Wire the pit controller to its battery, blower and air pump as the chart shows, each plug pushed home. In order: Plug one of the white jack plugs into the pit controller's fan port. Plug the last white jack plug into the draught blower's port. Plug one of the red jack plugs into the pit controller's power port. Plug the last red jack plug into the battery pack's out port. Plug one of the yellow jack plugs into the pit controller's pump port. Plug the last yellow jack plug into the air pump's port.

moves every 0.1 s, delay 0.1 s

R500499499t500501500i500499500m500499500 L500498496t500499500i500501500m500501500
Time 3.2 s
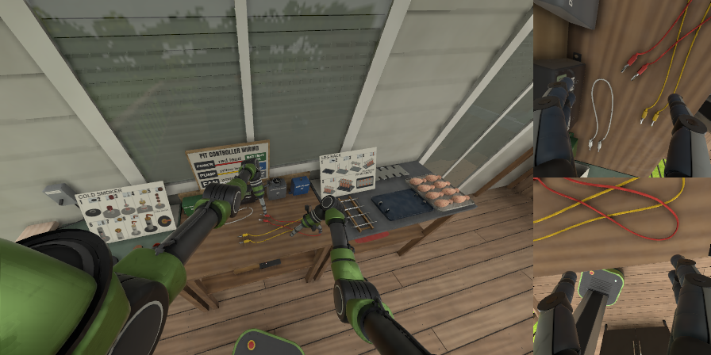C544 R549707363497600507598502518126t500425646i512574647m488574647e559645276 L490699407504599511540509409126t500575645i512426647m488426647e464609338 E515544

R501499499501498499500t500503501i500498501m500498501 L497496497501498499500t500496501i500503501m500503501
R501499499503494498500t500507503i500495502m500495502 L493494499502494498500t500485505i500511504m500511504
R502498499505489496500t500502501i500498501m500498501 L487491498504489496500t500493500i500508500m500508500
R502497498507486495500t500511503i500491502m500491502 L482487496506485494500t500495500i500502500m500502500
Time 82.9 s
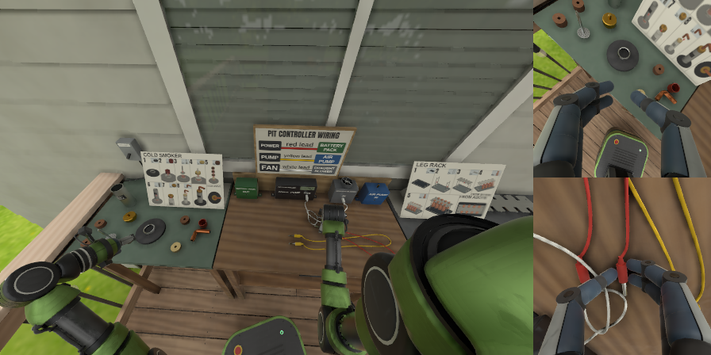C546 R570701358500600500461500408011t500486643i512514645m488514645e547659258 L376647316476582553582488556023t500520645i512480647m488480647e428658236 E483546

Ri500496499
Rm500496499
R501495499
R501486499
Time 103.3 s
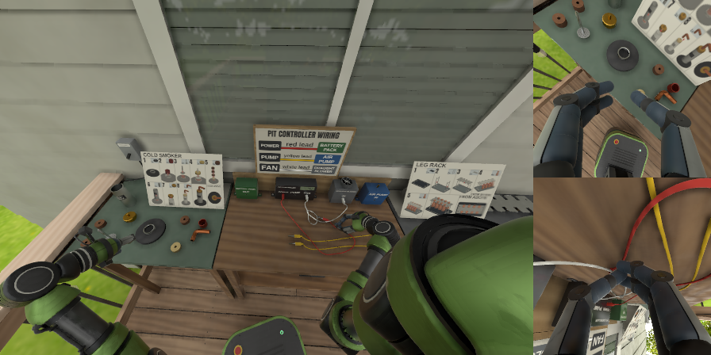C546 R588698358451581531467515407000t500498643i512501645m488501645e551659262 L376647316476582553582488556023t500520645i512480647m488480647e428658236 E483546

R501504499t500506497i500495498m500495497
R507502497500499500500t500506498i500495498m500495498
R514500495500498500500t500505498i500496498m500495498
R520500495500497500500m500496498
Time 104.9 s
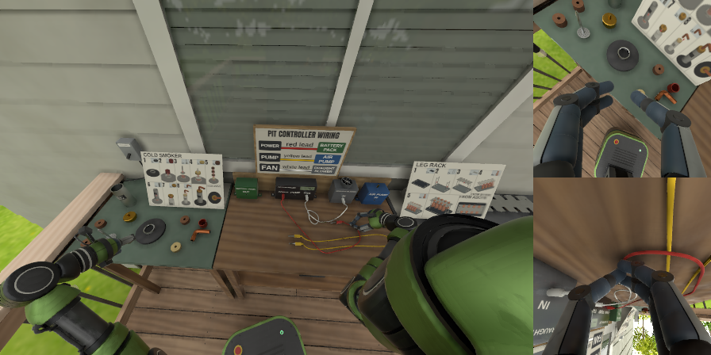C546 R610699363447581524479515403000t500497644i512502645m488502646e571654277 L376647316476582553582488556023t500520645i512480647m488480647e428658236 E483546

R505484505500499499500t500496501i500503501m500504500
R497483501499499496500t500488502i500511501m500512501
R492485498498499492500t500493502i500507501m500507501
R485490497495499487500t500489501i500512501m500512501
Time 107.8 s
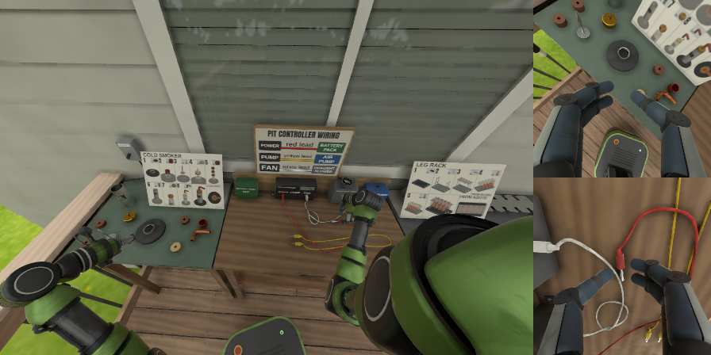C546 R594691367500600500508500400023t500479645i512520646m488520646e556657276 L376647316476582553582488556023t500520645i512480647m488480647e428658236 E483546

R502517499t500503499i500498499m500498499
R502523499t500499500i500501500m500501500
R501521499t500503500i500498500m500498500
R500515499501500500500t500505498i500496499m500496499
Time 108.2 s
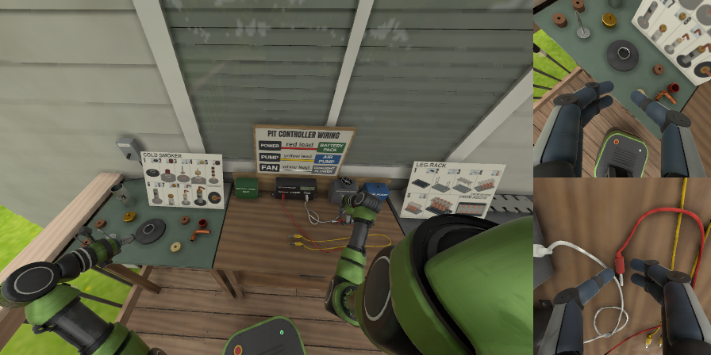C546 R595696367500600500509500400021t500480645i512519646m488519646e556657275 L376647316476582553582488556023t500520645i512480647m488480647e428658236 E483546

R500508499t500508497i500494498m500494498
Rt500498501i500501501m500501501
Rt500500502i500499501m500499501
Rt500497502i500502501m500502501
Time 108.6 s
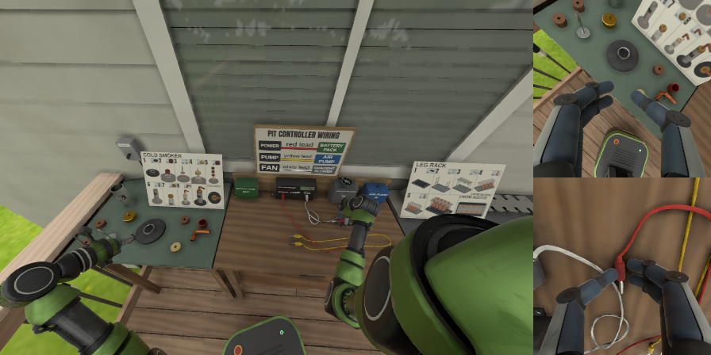C546 R595700367500600500509500400015t500484644i512516646m488516646e556657274 L376647316476582553582488556023t500520645i512480647m488480647e428658236 E483546

Rt500504499i500497499m500497499
R500499498t500501500i500500501m500500501
Rt500503499i500498500m500498500
Rt500505498i500496499m500496499
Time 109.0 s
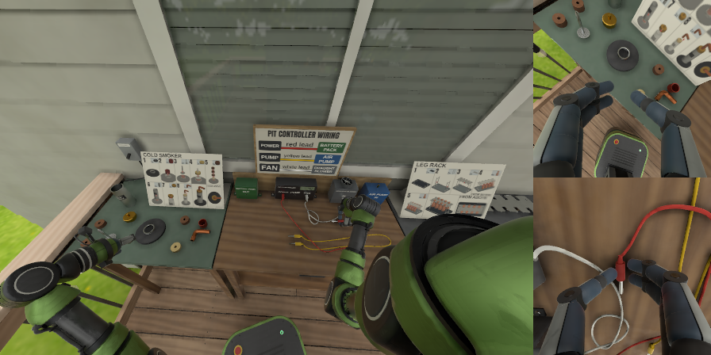C546 R595700367500600500509500400013t500485645i512515646m488515646e556657274 L376647316476582553582488556023t500520645i512480647m488480647e428658236 E483546

Rt500499500i500499500m500499500
Rt500502500i500498500m500498500
Rt500498501i500501500m500501500
R501499497t500502499i500498499m500498499
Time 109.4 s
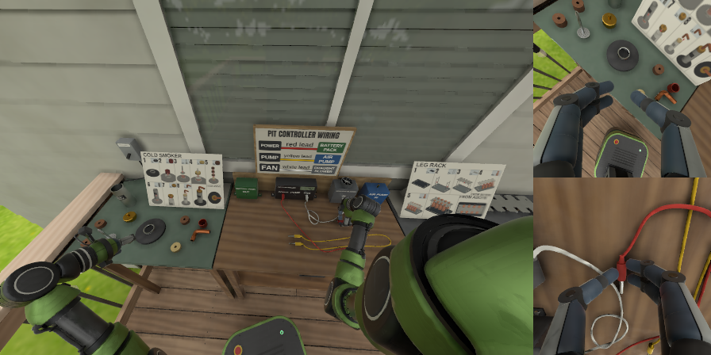C546 R595700367500600500509500400011t500486644i512514646m488514646e556657274 L376647316476582553582488556023t500520645i512480647m488480647e428658236 E483546

R501499494t500498501i500500501m500500501
R501499491
R501500490t500493502i500506501m500506501
Ri500505500m500505500
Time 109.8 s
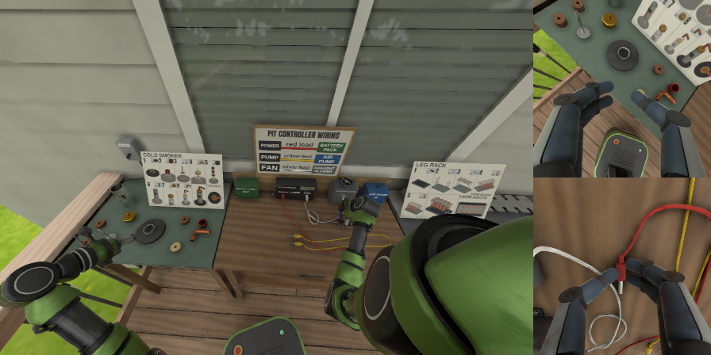C546 R595700366500600500509500400011t500486645i512514647m488514647e555658273 L376647316476582553582488556023t500520645i512480647m488480647e428658236 E483546

R500501496t500495501
R500504498t500497500
R500507499
hold
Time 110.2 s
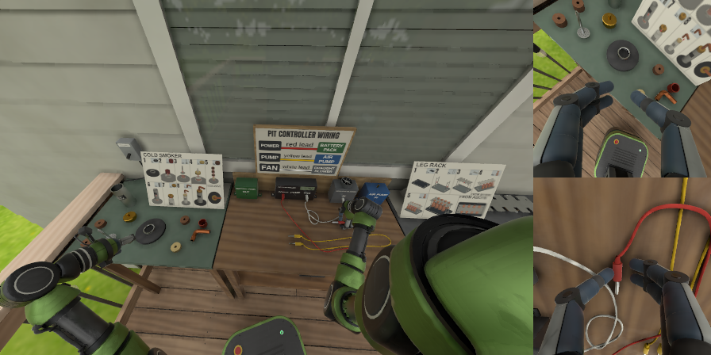C546 R595700364500600500509500400022t500479646i512518647m488518647e555658272 L376647316476582553582488556023t500520645i512480647m488480647e428658236 E483546

Rt500501500
hold
Rt500501500
hold
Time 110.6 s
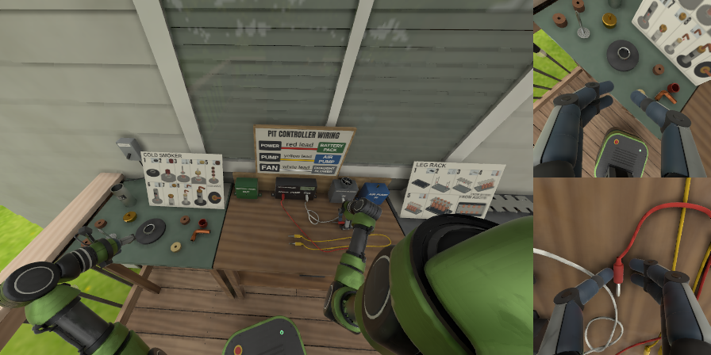C546 R595701364500600501509501400022t500480646i512518647m488519647e555658272 L376647316476582553582488556023t500520645i512480647m488480647e428658236 E483546

Rt500501500
R500502500500503500500t500503499i500498499m500498499
R498501502500509500500t500506498i500496499m500496499
R498500503500511500500t500509497i500494498m500494498
R498500502500509500500
Rt500505499i500495499m500495499
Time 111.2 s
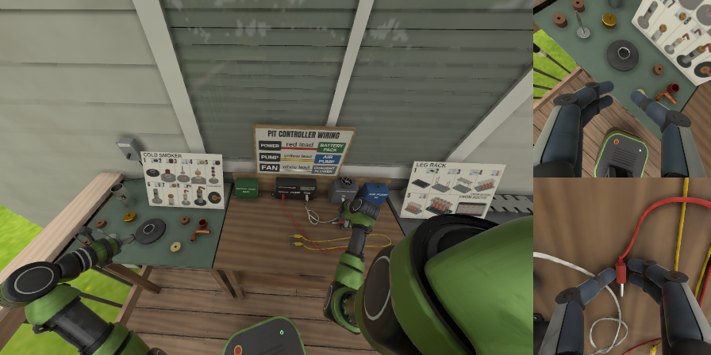C546 R595701365500600501501501400012t500486644i512515645m488515645e554658272 L376647316476582553582488556023t500520645i512480647m488480647e428658236 E483546

hold
hold
Rt500504499i500496499m500496499
R500494499t500505498i500496499
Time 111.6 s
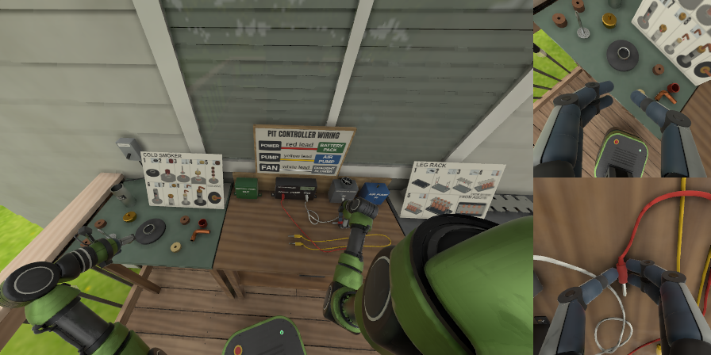C546 R595701365500600501498501400010t500486644i512513645m488514645e554658272 L376647316476582553582488556023t500520645i512480647m488480647e428658236 E483546

R500486499m500496499
R500478499
R500473499i500495499
R500476499
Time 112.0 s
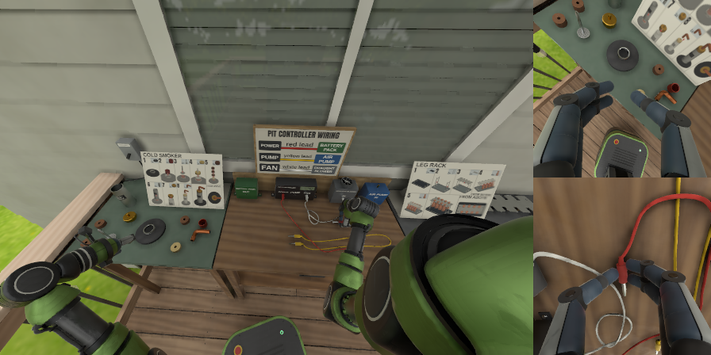C546 R594697365500600501498501400010t500487644i512513646m488514646e554658272 L376647316476582553582488556023t500520645i512480647m488480647e428658236 E483546

Rm500495499
Ri500495498
hold
hold
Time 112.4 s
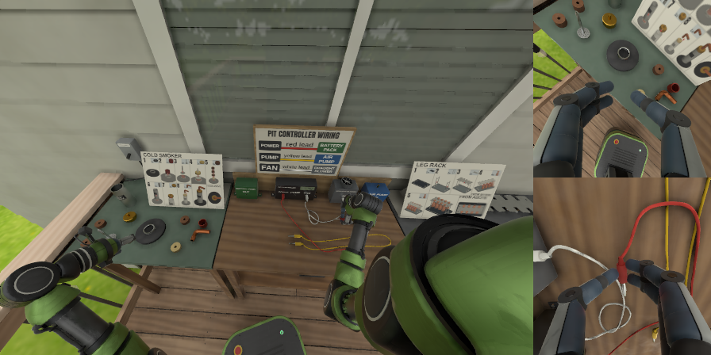C546 R595692365500600501498501400009t500487644i512513646m488513646e555658273 L376647316476582553582488556023t500520645i512480647m488480647e428658236 E483546

R500494498500496499500
R499490498502491497500t500506498i500494498m500495498
R497484497503486495500
R494481496504482494500
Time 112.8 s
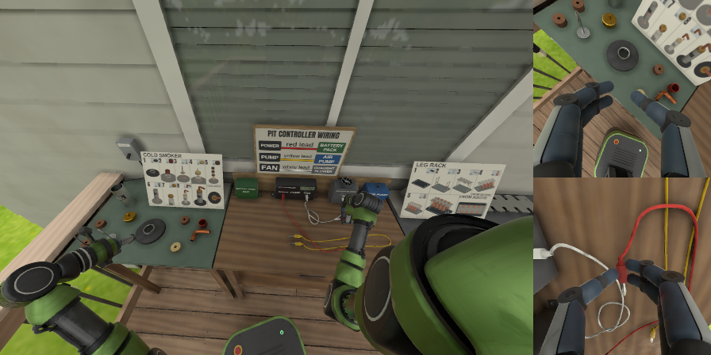C546 R594690365502600502504502400009t500487644i512513646m488513646e555658272 L376647316476582553582488556023t500520645i512480647m488480647e428658236 E483546

R492480497505479493500
R490480498505477493500
R488482499506477493500
R485484499505477493500
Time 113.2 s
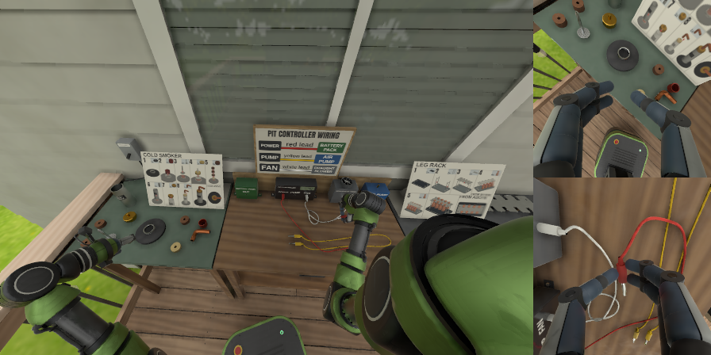C546 R592685364508599507524505403009t500487644i512513646m488513646e554658271 L376647316476582553582488556023t500520645i512480647m488480647e428658236 E483546

R483486500506477492500
R482487501505476492500
R480489502505476492500
R479490502505476493500
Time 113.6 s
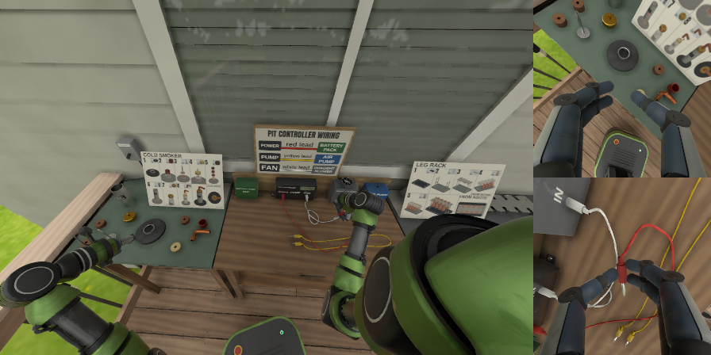C546 R587680365514598516549507413009t500487644i512513646m488513646e552659269 L376647316476582553582488556023t500520645i512480647m488480647e428658236 E483546

R478492502505477493500
R477493503505477493500
R476495503505477493500
R475496504505476493500
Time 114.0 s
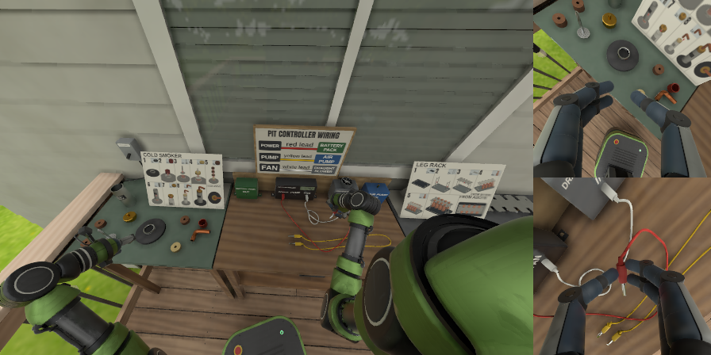C546 R579677367518595527573506432009t500487644i512513646m488513646e551659267 L376647316476582553582488556023t500520645i512480647m488480647e428658236 E483546

R474496504505476493500
R473497504505476493500
R472498505505477493500
R472498505505477493500
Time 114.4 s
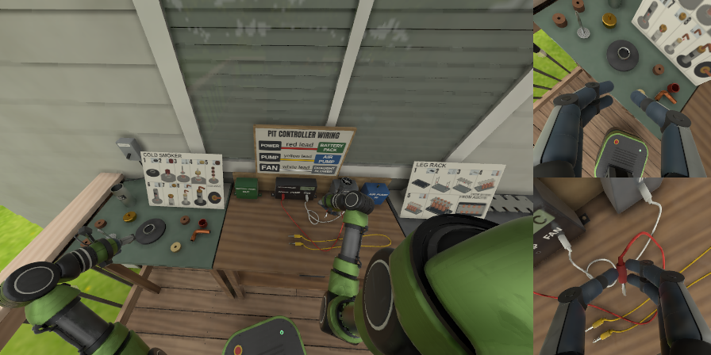C546 R571676369517591537589502455009t500487644i512513646m488513646e550659265 L376647316476582553582488556023t500520645i512480647m488480647e428658236 E483546

R472498505505477492500
R472499505505476492500
R471500505505476492500
R471500505504476493500
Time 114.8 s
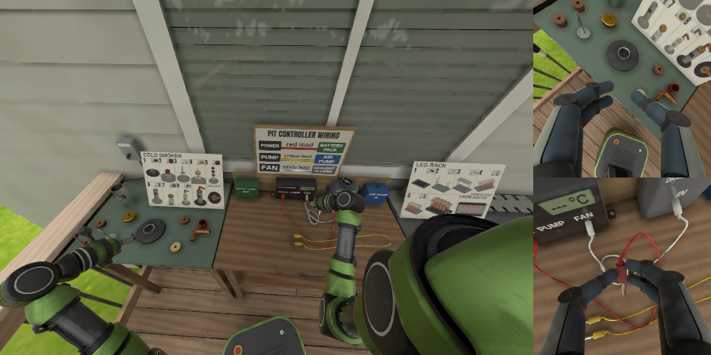C546 R563675371515588545597496476009t500487644i512513646m488513646e549659265 L376647316476582553582488556023t500520645i512480647m488480647e428658236 E483546

R470500505504477493500
R470500505504477492500
R470500505504477492500
R470500505505476492500
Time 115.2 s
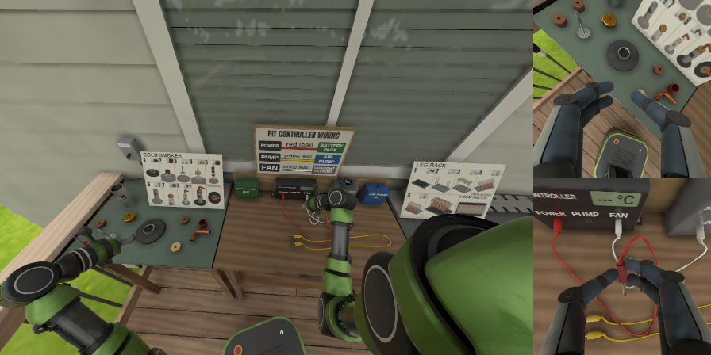C546 R553676373510585552599487502009t500487644i512513646m488513646e549659266 L376647316476582553582488556023t500520645i512480647m488480647e428658236 E483546

R469500505505476492500
R469501505505477492500
R469501505504477491500
R469500506504477491500
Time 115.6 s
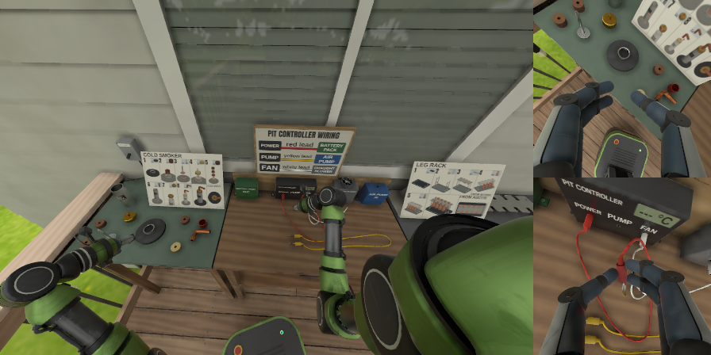C546 R541676376502581559592476530009t500487644i512513646m488513646e548659269 L376647316476582553582488556023t500520645i512480647m488480647e428658236 E483546

R468500505505477491500
R468501505505477491500
R468501505505477491500
R469500505506477491500
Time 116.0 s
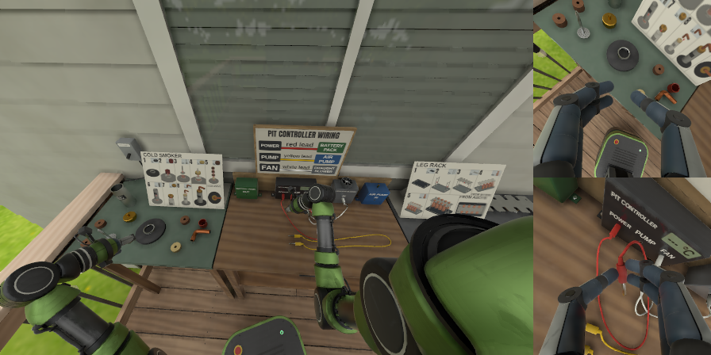C546 R530676378495578562578464551009t500487644i512513646m488513646e547658272 L376647316476582553582488556023t500520645i512480647m488480647e428658236 E483546

R469500505506477492500
R469500505506477492500
R469500505506477492500
R468501504506477491500
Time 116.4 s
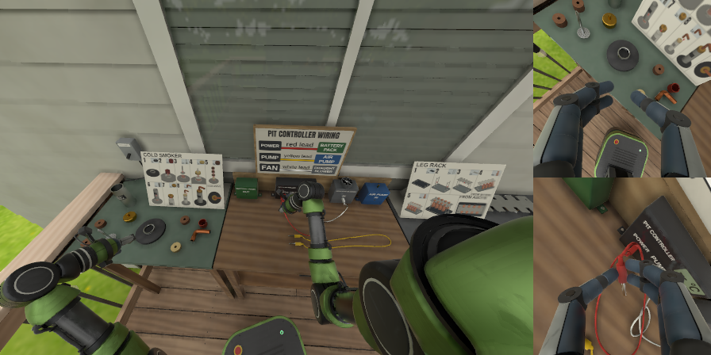C546 R520677380486575565558453566009t500487644i512513646m488513646e545657276 L376647316476582553582488556023t500520645i512480647m488480647e428658236 E483546

R469500504507477491500
R469500505507477492500m500494498
R470500505507478492500
R470500504507478492500
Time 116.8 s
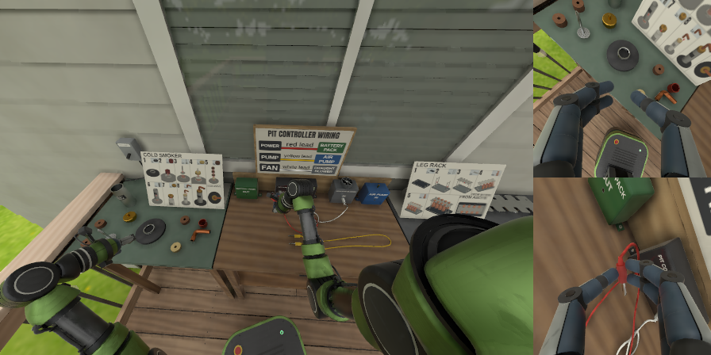C546 R509677382476572565534443575009t500487644i512513646m488513646e543657280 L376647316476582553582488556023t500520645i512480647m488480647e428658236 E483546

R471499504508477492500
R471499504508477492500
R472499504508477493500
R472499504507477493500
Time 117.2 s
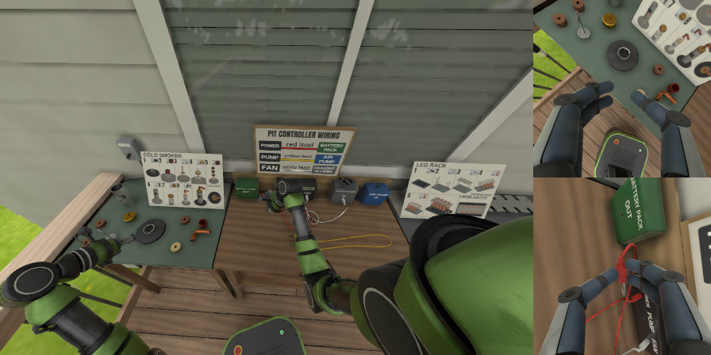C546 R499677384466569564509435575009t500487644i512513646m488513646e540655283 L376647316476582553582488556023t500520645i512480647m488480647e428658236 E483546

R474500504507477493500
R474499504507477492500
R475499503506477492500
R476499503506477492500
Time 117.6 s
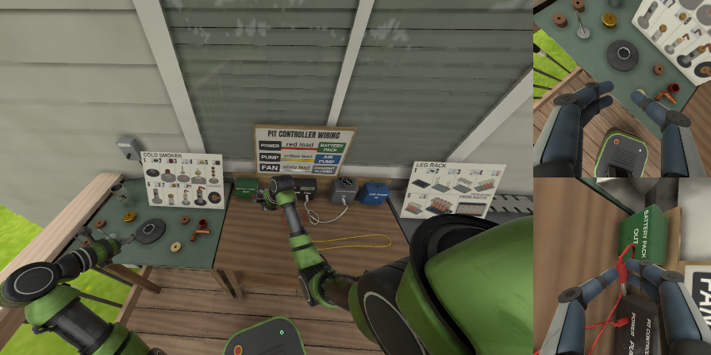C546 R491677386457567560487430570009t500487644i512513646m488513646e538654286 L376647316476582553582488556023t500520645i512480647m488480647e428658236 E483546

R477500503505477492500
R479501503505477492500
R480501503504477492500
R481502503503477492500
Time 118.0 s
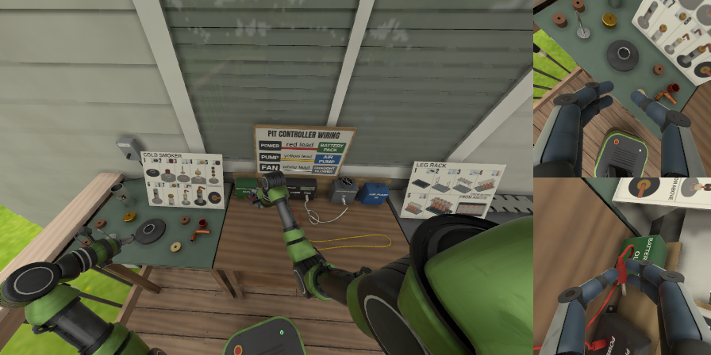C546 R482677387447569550460428557009t500487644i512513646m488513646e533651293 L376647316476582553582488556023t500520645i512480647m488480647e428658236 E483546

R483504502502477491500
R485506501501476491500
R487509501499477490500
R490512501498477490500
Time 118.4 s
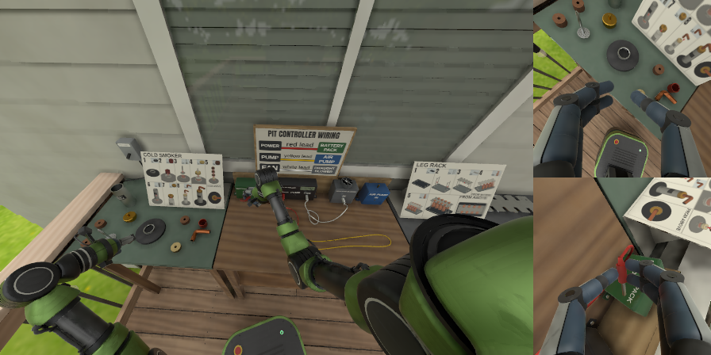C546 R477679388443573538442432544009t500487644i512513646m488513646e530649297 L376647316476582553582488556023t500520645i512480647m488480647e428658236 E483546

R491514502498477490500
R493516503498477490500
R495517504498478490500
R497517505497480490500
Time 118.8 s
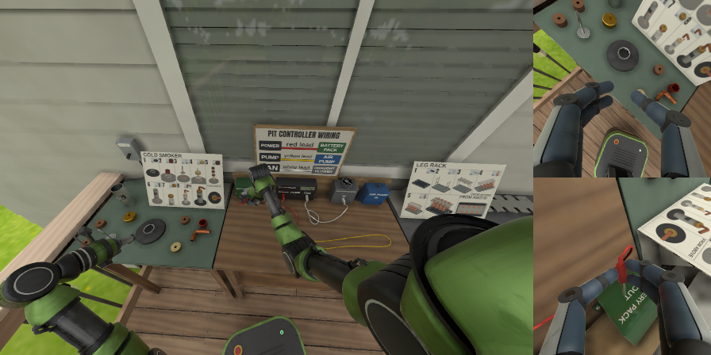C546 R473684388444580521425440528009t500487644i512512646m488513646e526644304 L376647316476582553582488556023t500520645i512480647m488480647e428658236 E483546

R499515505498483491500
R500512505498486493500
R500509504499488495500
R500507503499491496500
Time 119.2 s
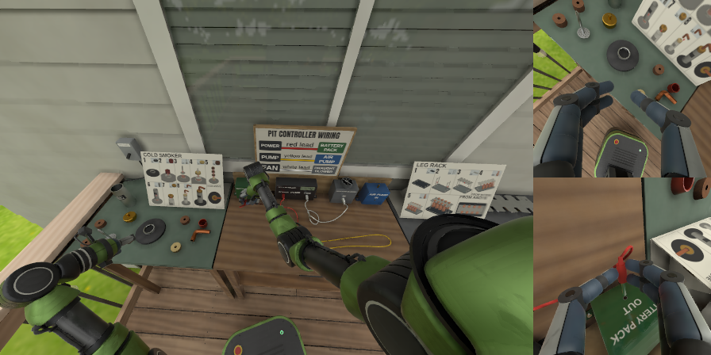C546 R473689390449586507415449513009t500487644i512512646m488512646e522639310 L376647316476582553582488556023t500520645i512480647m488480647e428658235 E483546

R501504502
hold
hold
hold
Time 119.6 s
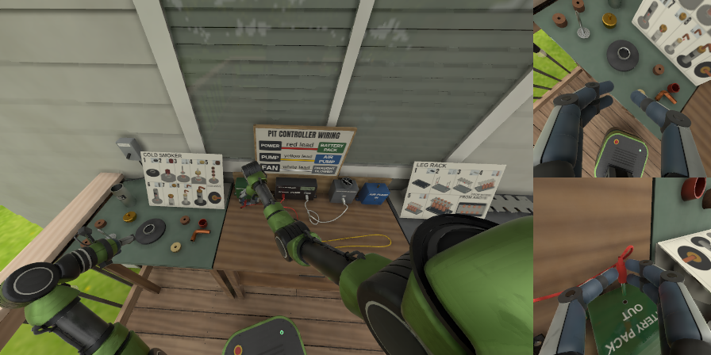C546 R472691391452588502413452507009t500487644i512512646m488512646e521637312 L376647316476582553582488556023t500520645i512480647m488480647e428658235 E483546

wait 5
R501500504500499500500t500507498i500493497m500493497
R501500508i500492497
R501500511t500508498
R501499510m500493497
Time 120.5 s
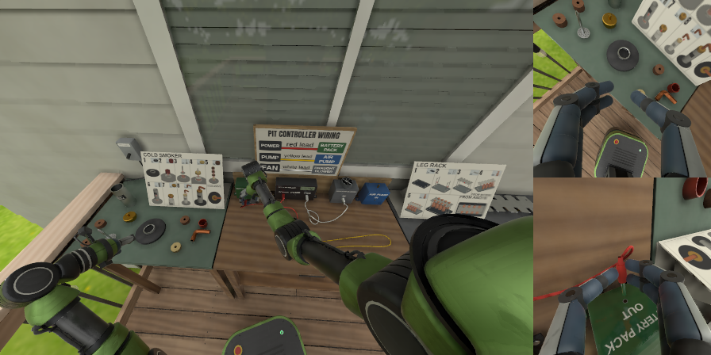C546 R473691393452588502412452506009t500486644i512512646m488512645e520635314 L376647316476582553582488556023t500520645i512480647m488480647e428658236 E483546

R501499510
R502498510
R502499510t500509496
R502499509
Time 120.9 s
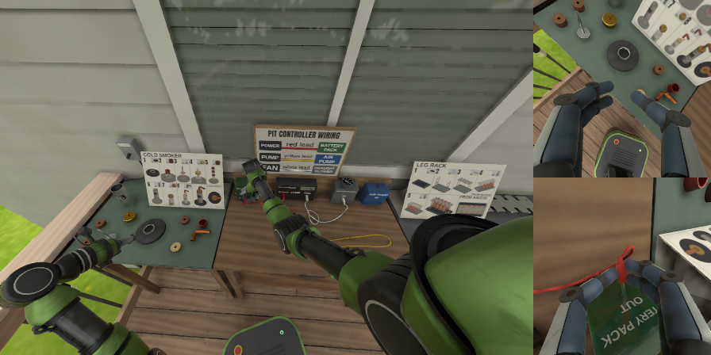C546 R473692396452588502412452506008t500486645i512512646m488512645e520633317 L376647316476582553582488556023t500520645i512480647m488480647e428658235 E483546

R501499506
hold
R501499502
hold
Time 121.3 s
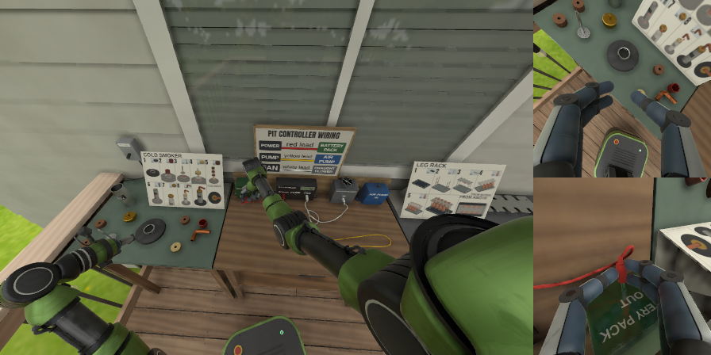C546 R473692398452588502412452506008t500487644i512512646m488512645e519630319 L376647316476581553582488556023t500520645i512480647m488480647e428658236 E483546

hold
hold
Rt500505499i500496499m500496499
Rt500499500i500499500m500499500
Rt500498500i500501500m500502500
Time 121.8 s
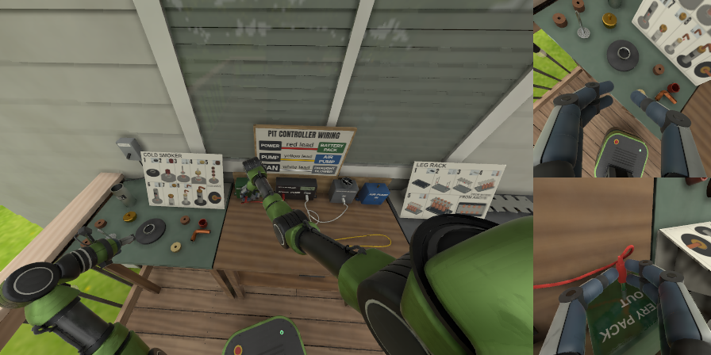C546 R473692398452588502412452506008t500487645i512512646m488512645e519630319 L376647316476582553582488556023t500520645i512480647m488480647e428658236 E483546

Rt500497500i500503500m500503500
Rt500497500i500504500m500504500
Rt500497500i500504500
Rt500497500i500504500m500503500
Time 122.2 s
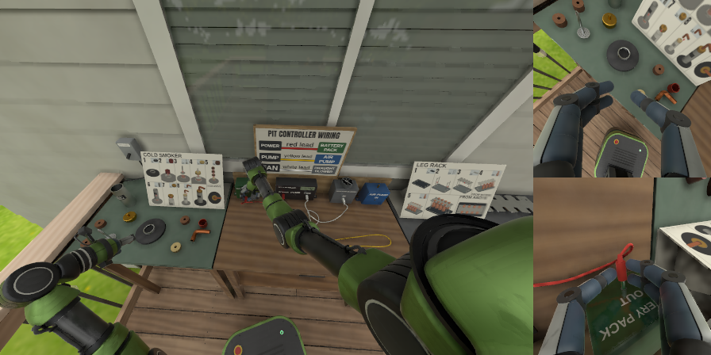C546 R473692398452588502412452506014t500483645i512514646m488515646e519630319 L376647316476582553582488556023t500520645i512480647m488480647e428658235 E483546

R501499498i500504500m500503500
Rt500498501m500503501
hold
R500500497
R499501492t500499500
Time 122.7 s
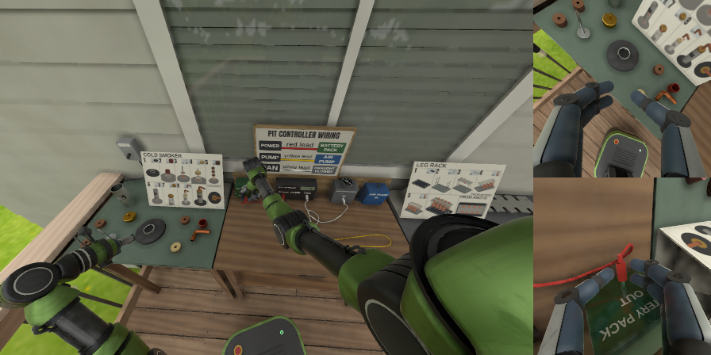C546 R473692398452588502412452506022t500480646i512519646m488519646e519630319 L376647316476582553582488556023t500520645i512480647m488480647e428658235 E483546

R499502490t500506500i500496501m500495500
hold
Rm500495500
Rt500506500i500494500m500495500
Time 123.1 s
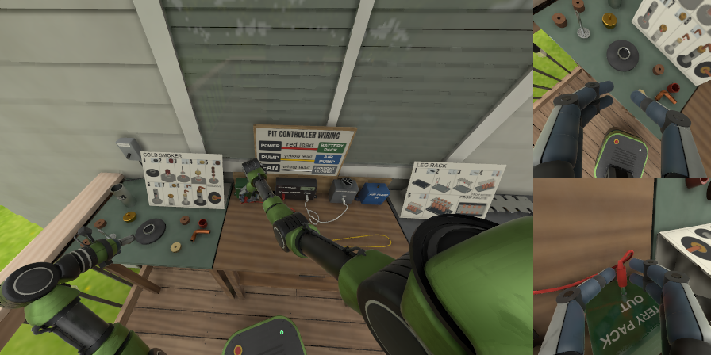C546 R472692396452588502412452506015t500484646i512517647m488515647e520632317 L376647316476582553582488556023t500520645i512480647m488480647e428658235 E483546

Rt500506500i500494500m500495500
Rt500501500i500494500m500499500
Ri500494499m500500499
Ri500493499m500500499
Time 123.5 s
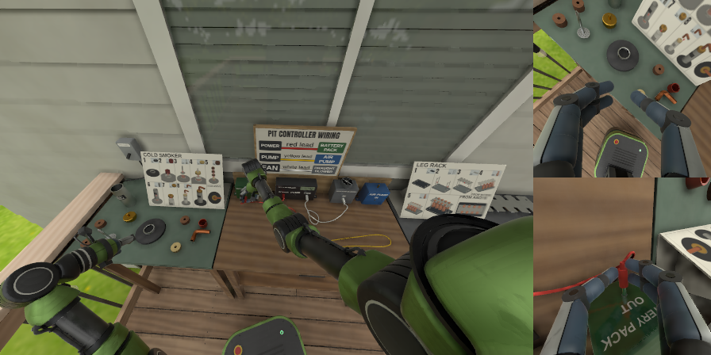C546 R472692396452588502412452506010t500486647i512512648m488514647e520632317 L376647316476582553582488556023t500520645i512480647m488480647e428658235 E483546

Ri500493499
Rt500501499i500493499
Rt500508497i500494497m500496499
Rt500520491i500486493m500487495
